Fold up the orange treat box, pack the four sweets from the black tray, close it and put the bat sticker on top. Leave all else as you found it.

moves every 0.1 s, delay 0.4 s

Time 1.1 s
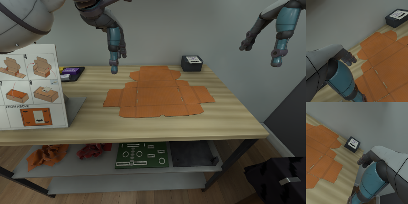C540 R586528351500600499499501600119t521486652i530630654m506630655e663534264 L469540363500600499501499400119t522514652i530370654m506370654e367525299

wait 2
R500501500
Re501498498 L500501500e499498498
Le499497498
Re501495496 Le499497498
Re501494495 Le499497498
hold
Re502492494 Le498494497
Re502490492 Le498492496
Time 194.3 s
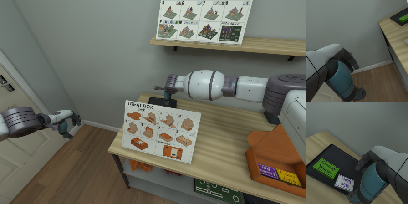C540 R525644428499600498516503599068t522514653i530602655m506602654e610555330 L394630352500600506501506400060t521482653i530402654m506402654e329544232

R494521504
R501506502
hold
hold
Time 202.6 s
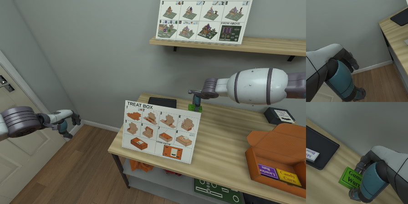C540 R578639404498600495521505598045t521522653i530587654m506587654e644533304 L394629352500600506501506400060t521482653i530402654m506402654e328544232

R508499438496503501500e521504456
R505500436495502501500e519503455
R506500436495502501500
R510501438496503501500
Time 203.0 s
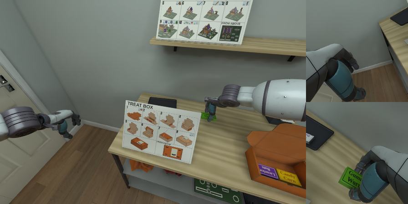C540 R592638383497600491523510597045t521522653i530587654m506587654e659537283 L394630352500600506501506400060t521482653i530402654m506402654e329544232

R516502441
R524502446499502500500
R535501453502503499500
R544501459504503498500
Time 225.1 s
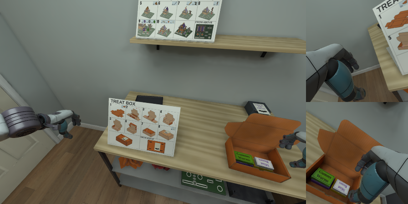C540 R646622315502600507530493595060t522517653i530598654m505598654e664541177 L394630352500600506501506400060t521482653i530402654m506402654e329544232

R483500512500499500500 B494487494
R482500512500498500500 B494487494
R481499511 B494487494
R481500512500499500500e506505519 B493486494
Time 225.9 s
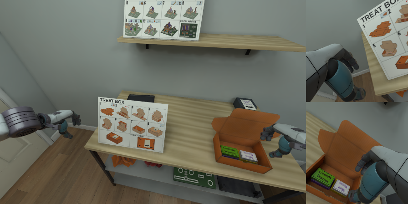C540 R631621325502600507526493596060t522517653i530598654m505598654e670543193 L394630352500600506501506400060t521482653i530402654m506402654e329544232

R479500513500498500500 B493485493
R480500512 B493485493
R480500512500499501500 B492485493
R479499512501499501500 B492485493
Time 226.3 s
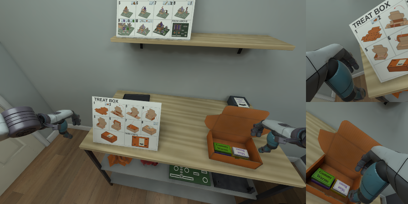C540 R623621330502600507524493597060t522517653i530598654m505598654e672544203 L394630352500600506501506400060t521482653i530402654m506402654e329544232

R479500512501498500500 B492485493
R478500512 B493484494
R478500513500499500500 B493484494
R479500513500498500500 B492484493
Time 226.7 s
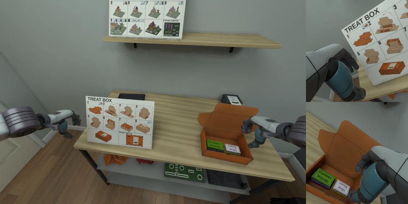C540 R615621335502600506522493597060t522517653i530598654m505598654e674544213 L394630352500600506501506400060t521482653i530402654m506402654e330544232

R479500513 B492484493
R478500511500499500500 B492484493
R478500511500499500500 B492485493
R477500512500498500500 B492485493
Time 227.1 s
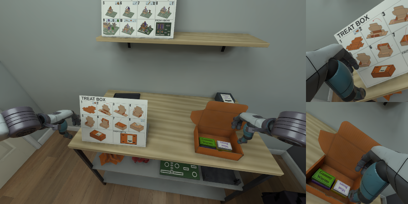C540 R606621340501600507520493598060t522517653i530598654m505598654e675544226 L394630352500600506501506400060t521482653i530402654m506402654e330544232

R477499513 B493484493
R477500512500499500500e495497531 B493484493
R478501512500498500500 B492484493
R478499512 B492484493
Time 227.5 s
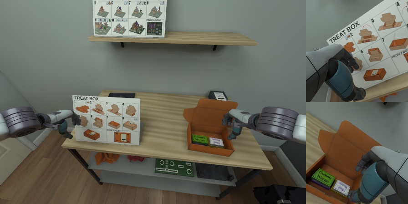C540 R595621346501600507518493598060t522517653i530598654m505598654e673544239 L394630352500600506501506400060t521482653i530402654m506402654e329544232

R478499510500499500500 B492484493
R478500510500499500500 B492484493
R477501511500498500500 B492484493
R477500511500498500500 B493484493
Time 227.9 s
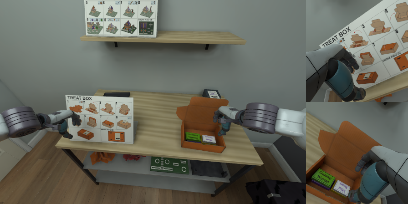C540 R585621351501600507515493599060t522517653i530598654m505598654e671543252 L394630352500600506501506400060t521482653i530402654m506402654e329544232

R478500511 B493485493
R478500511500499500500e489497527 B492485493
R477500510500498500500e488497527 B492485493
R478498510e488498525 B493485494
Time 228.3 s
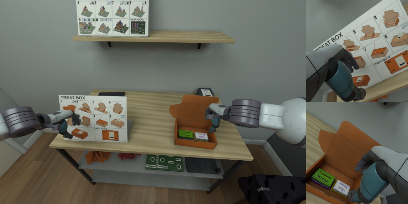C540 R575621356501600507513493599060t522517653i530598654m505598654e667543265 L394630352500600506501506400060t521482653i530402654m506402654e329544232

R479500509500499500500e487500524 B493485494
R478499510501498500500e487499523 B493485493
R478501509 B493485493
R479501509500499500500 B493485494
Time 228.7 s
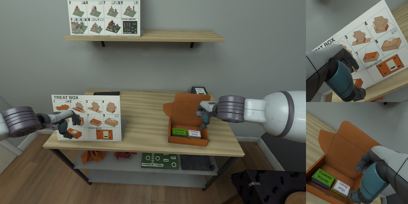C540 R566621361501600507511493599060t522517653i530598654m505598654e662543277 L394630352500600506501506400060t521482653i530402654m506402654e329544232

R479499509500499500500 B493486494
R479500508500498500500 B493486494
R479500508 B493486494
R480500509500499500500e486498519 B493486494
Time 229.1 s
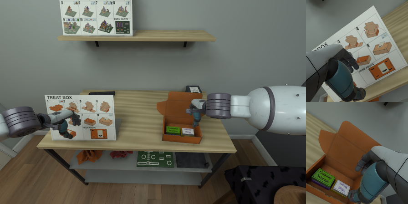C540 R556622365501600507509493599060t522517653i530598654m505598654e656543288 L394630352500600506501506400060t521482653i530402654m506402654e329544232

R481500508500499500500e486497519 B493487494
R481499508e486499518 B494487494
R481501507500499500500e486501516 B494487494
R481499508e486499515 B494487494
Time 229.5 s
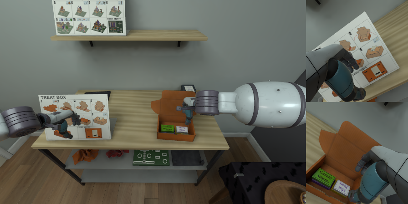C540 R547621369501600507507493599060t522517653i530598654m505598654e650543297 L394630352500600506501506400060t521482653i530402654m506402654e329544232

R481500507500498500500e486500515 B494488495
R482501506e487501514 B494488495
R483499506e488500513 B494488495
R483499506501499500500e487500513 B495489495
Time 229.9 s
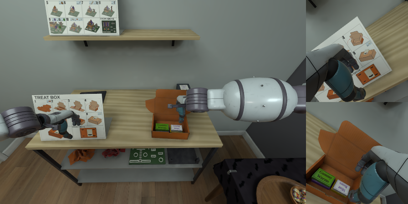C540 R539621372501600507506493600060t522517653i530598654m505598654e644543305 L394630352500600506501506400060t521482653i530402654m506402654e329544232

R484500506 B495489495
R484499507500499500500 B495490495
R485500506 B495490496
R485501504500499500500 B495490496
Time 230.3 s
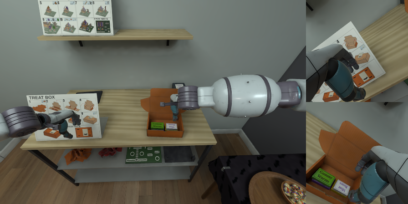C540 R531621375501600507504493600060t522517653i530598654m505598654e637543311 L394630352500600506501506400060t521482653i530402654m506402654e329544232

R485500504 B495490496
R486500504500499501500e489499509 B495491496
R487500505500499501500e490498508 B496491496
R487500504 B496492496
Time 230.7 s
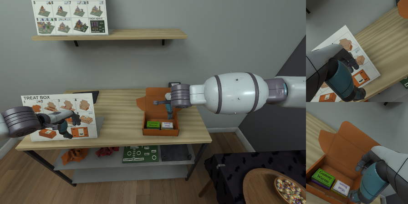C540 R524621378501600507503493600060t522517653i530598654m505598654e632543316 L394630352500600506501506400060t521482653i530402654m506402654e329544232

R488500504500499500500 B496492497
R489500504 B496493497
R489499504 B497493497
R490500503501499500500 B497493497
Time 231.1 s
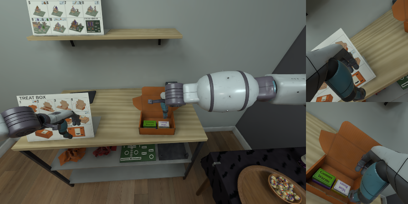C540 R517621380500600507501493600060t522517653i530598654m505598654e627543321 L394630352500600506501506400060t521482653i530402654m506402654e329544232

R491501503 B497494497
R492501503 B497494497
R492499502 B498495498
R493500502e493497505 B498495498
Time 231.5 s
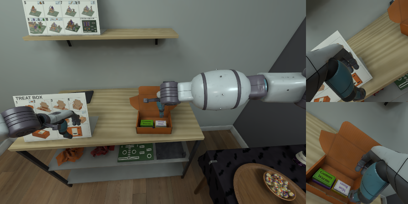C540 R513621382500600507500493600060t522517653i530598654m505598654e623544324 L394630352500600506501506400060t521482653i530402654m506402654e329544232

R493500503 B498496498
R493500502500499500500 B498496498
R494499502 B498496498
R496500501 B498497499
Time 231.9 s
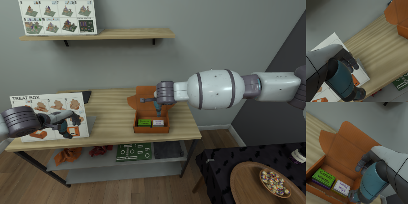C540 R509621383500600507499493600060t522517653i530598654m505598654e619544325 L394630352500600506501506400060t521482653i530402654m506402654e329544232

R497500501 B499498499
R497500501 B499498499
R497500501
R498501500 B499499500
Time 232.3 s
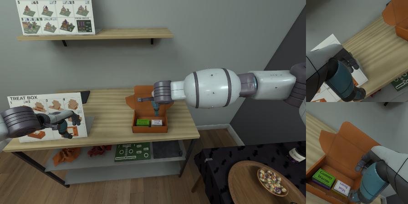C540 R506621383500600507499493600060t522517653i530598654m505598654e617544327 L394629352500600506501506400060t521482653i530402654m506402654e329544232

R498500500
hold
hold
hold
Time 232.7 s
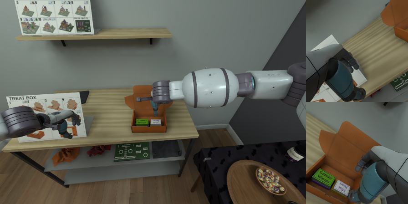C540 R505621384500600507499493600060t522517653i530598654m505598654e616544328 L394630352500600506501506400060t521482653i530402654m506402654e329544232

R496476498508500500500t500503500i500498500m500498500 L517493514503499494500t500497500i500502500m500502500
R492452497516500500500t500505500i500495500m500495500e500482500 L534485528505498488500t500495500i500505500m500505500
R491445501517500500500t500505500e497478502 L540481534506498487500t500495500m500505500
R492454508515501500500t500504500i500495500m500495500e494482503 L540484534506498487500t500496500i500505500m500505500
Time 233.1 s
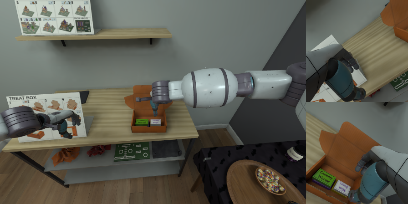C540 R504621384500600507499493600060t522517653i530598654m505598654e615544328 L394629352500600506501506400060t521482653i530402654m506402654e329544232

R492467520511501500500t500504500i500496500m500495500e492488504 L539487533507499487500t500496500i500504500m500505500
R491474531508500500500i500496500e490490505 L536487533508501488500i500504500
R492486540504500500500t500504500e488494506 L534493530507503489500t500499500i500501500m500501500
R493492546502500500500t500505500i500496500m500498500e486497508 L533496530508505490500t500490498i500506499m500503499
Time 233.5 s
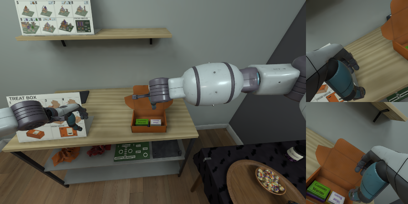C540 R502605384499597525499475597053t522521653i530594654m506594654e615538328 L406624362513598512504512401052t522478653i529406654m506406654e330545241

R493493550t499500500i501500500m501500500e485498508 L532497530509506490500t500498500i500501500m500501500
R494497546t500502500i500499500m500499500e484501508 L531500528508506491500t500495500i500504500m500503500
R496496529t500499500i500501500m500501500 L531499529509507491500t500503501i500498501m500499501
R499498510i500501500 L529500526509507492500m500499500
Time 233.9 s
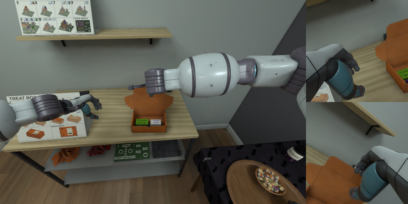C540 R499594394500593536499464593045t522525653i530590654m506590654e611534331 L421619374528594520506519402045t522475653i529410654m506410654e333548255

L518501515505504495500t500503500
hold
L499499500501500499500
hold
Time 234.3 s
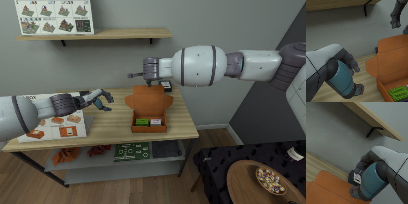C540 R496591414500593537499463593041t522527653i530588654m506589654e605533333 L436618387543586527501529404037t522470653i529413654m506412654e337553266

hold
hold
hold
R501500500
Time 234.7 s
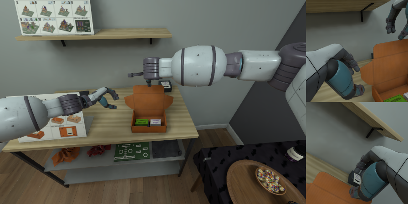C540 R496591415500593537499463593042t522527653i530589654m506590654e605533333 L443618393550581530498535406042t521473653i529411655m506411654e339556270

R501500500
hold
hold
hold
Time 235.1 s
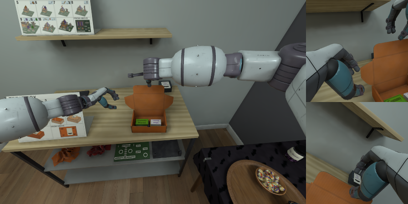C540 R496591415500593537499463593042t522527653i530589654m506590654e605533333 L442618393550581530498535406042t521473653i529411655m506411654e339557270

R501512501t500503500i500497500m500497500
R501524502t500505500i500496500m500495500
R501531502i500496500m500495500e497515502
R500526503t500504500i500496500m500495500e497511502
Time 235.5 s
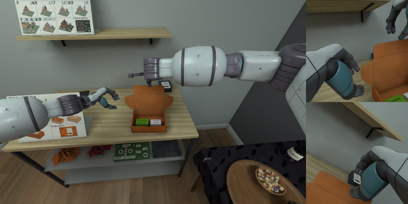C540 R496591415500593537499463593042t522527653i530589654m506590654e605534333 L442618393550581530498535407042t521473653i529411655m506411654e339557270

R500516502t500504500i500496500m500495500
Rt500504500i500496500m500495500
Rt500504500i500496500m500495500
Rt500504500i500496500m500495500
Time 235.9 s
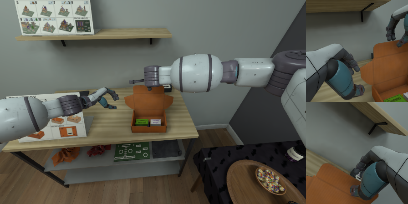C540 R496601416500593537499463593034t522531653i530585654m506585654e604538334 L442618393550581530498535407042t521473653i529411655m506411654e339557270

Rt499504500i500496500m500495500
Rt499504500i500496500m500495500
Rt500504500i500496500m500495500
Rt500504500i500496500m500495500
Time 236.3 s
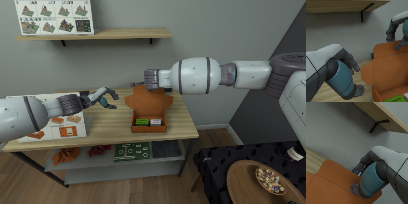C540 R496604416500593537499463593024t522535653i530580654m506579654e604540334 L442618393550581530498536407042t521473653i529411655m506411654e339557270

Rt500505500i500495500m500495500
R500500499502500500500t500505500i500495500m500495500
R500502494510500500500t500505500i500495500m500495500
R501504489519500500500t500505500i500495500m500496500
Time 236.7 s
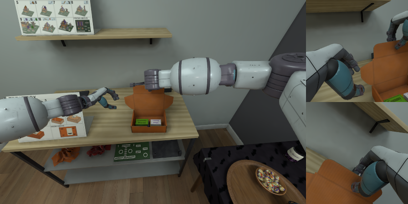C540 R496604416500593537499463593013t521540653i530575654m506573655e604540334 L442618393550581530498535406042t521473653i529411655m506411654e339557270

R501506487523500500500t500499500i500495500m500499500e503522498
R500506486524500500500t500501500i500499500m500498499e499522499
R499509485525500500500t501511496i500493497m500494497e496526500
R499512484525500500500t502523492i499486494m501492496e494529500
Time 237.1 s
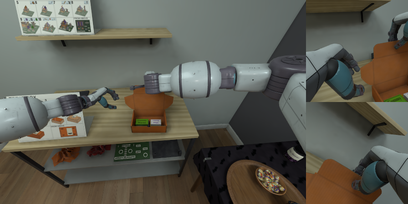C540 R496604415500589546499454589003t521545653i530570655m506568655e605542334 L442618393550581530498535407042t521473653i529411655m506411654e339557270

R499515483524500500500t503529488i499480491m501489494e491530500
R500517484524500500500e488531501
R500520486525500500500e484532501
R499522488524500500500t503525490i499483493m501488494e485540498
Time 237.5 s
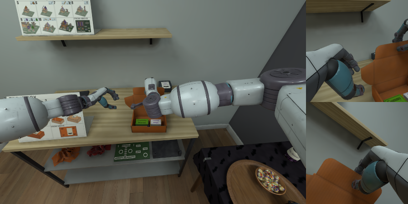C540 R496605410500567574500426567002t521546653i530569655m505567655e605551333 L442618393550581530498535407042t521473653i529411655m506411654e339557270

R499523491521500500500t503523491e489545493
R499527493517500500500e491547490
R499525497514500500500e492543488
R499522499511500500500e494537488
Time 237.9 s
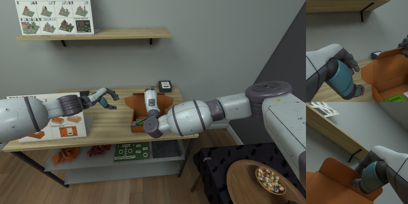C540 R497609404499541591500409541000t521550652i530568654m506568655e601564333 L442618393550581530498535406042t521473653i529411655m506411654e339557271

R499516500e496523492
hold
R499504501500499500500t504526489
hold
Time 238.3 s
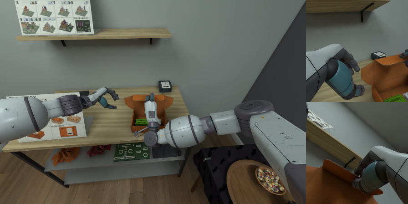C540 R496618401499514599500401514000t521549652i530567654m507567655e597582329 L442618393550581530498536407042t521473653i529411655m506411654e339557270

hold
R498502494495500500500t503520492i499488495m500491496
R498502487491500500500t501507498i500496499m500497499
R498504481489500500500t500499500i500501500m500501500
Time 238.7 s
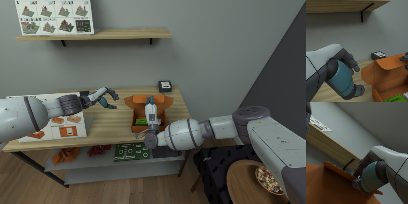C540 R497620401499510600500400510000t521548653i530566654m507567655e596587327 L442618393550581530498536407042t521473653i529411655m506411654e339557270

R498507478488500499500e508499496
R498510475487500499500i500500499e508500496
R498514472487500500500t500500499i500499499m500499499e508503495
R499519470486500500500t500498499i500501499m500500499e507508493
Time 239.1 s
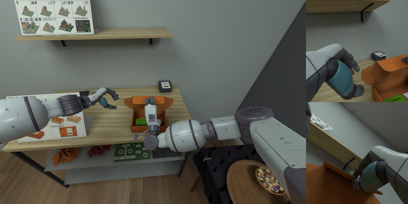C540 R496620397499517599500401517000t521547653i531567654m506568655e598587326 L442618393550581530498535407042t521473653i529411655m506411654e339557270

R499520472485500500500t500496499i500504499m501504498e507508493
R499523475484500500500t501493499i499509499m500508498e506508493
R499527476484500500500t501489499i499514500m500511498e505509492
R500527479485500500500t501485500i499517500m500512498e504509492
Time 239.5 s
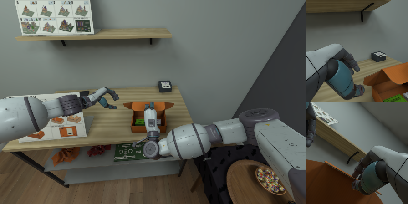C540 R496625385499534594500406534010t521543654i531572655m506574656e602588325 L442618393550581530498535406042t521473653i529411655m506411654e339557270

R500527481487500500500t500490500i500511500m500512498e504509493
R500528485488500500500t499495501i500504501e503510494
R500529489489500500500t499500501i500499501e502510494
R500530492490500500500m499497501e501509494
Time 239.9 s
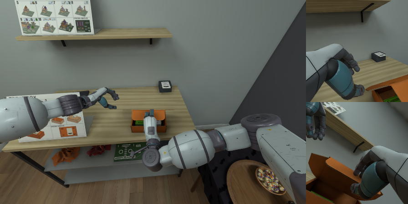C540 R496634374500551586500414551026t522536652i530580654m506583654e605592321 L442618393550581530498535407042t521473653i529411655m506411654e339557270

R501525494490500500500t500501500i500496500m500495502e501506496
R500501499493500500500i500496500m500495502e504496501
R500476506496500500500
R500462510497500500500e507479508
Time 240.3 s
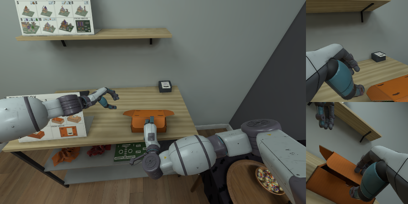C540 R496646367499565576500424565047t521526653i530592655m506595653e605596319 L442618393550581530498536407042t521473653i529411655m506411654e339557270

R501462509e507477508
R504462504498500499500e510478505
R510462498497500500500i500501500e515478501
R521464485496500500500i500502500e525478495
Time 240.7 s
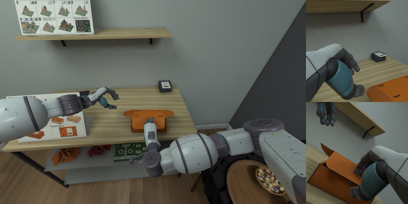C540 R496645366499573569500431573041t521527653i530587655m506590655e607595318 L442617393550581530498536407042t521473653i529411655m506411654e339557270

R531465477495500500500e534478488
R540470483494500500500e542475481
R546478496493500500500e548471474
R551486512492500500500e552467467
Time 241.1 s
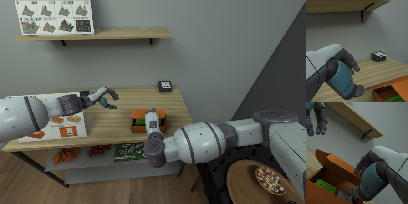C540 R500629367499576566500434576041t521527653i530588655m506590655e612585320 L443618393550581530498535407042t521473653i529411655m506411654e339557270

R554492524491500500500e552465460
R553496531491499503500e548467456
R546497534491496507500e542470456
R533501539491492513500e534479460
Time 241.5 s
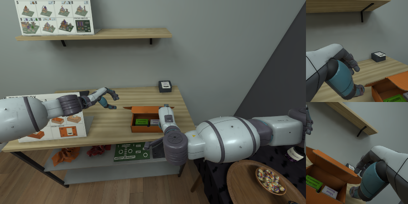C540 R514618361499580559499441580042t521527653i530589655m506590655e629574312 L442618393550581530498535407042t521473653i529411655m506411654e339557270

R521503544491489520500e524486467
R511506547492487525500e515493477
R505508547492487528500e506500490
R502507532494490521500
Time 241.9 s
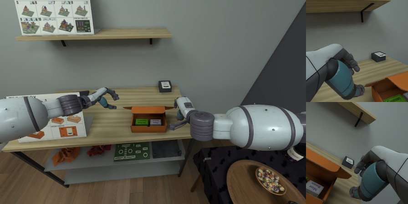C540 R538616374491588546499453589042t521527653i530589655m506590655e650560295 L442618393550581530498535406042t521473653i529411655m506411654e339557270

R501503514 L500501500
hold
hold
R500501499
